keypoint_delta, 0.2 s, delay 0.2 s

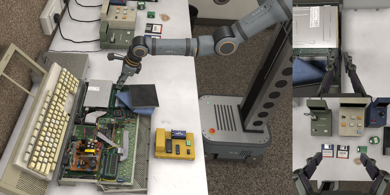R 57 711 1309, -35 94 1, 4 0 100, 106. L -86 884 842, -38 93 1, 4 0 100, 15. Camera 926, 3 76 65, 100 -4 0

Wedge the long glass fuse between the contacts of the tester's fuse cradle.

R500500501 L501493502500500499500500499
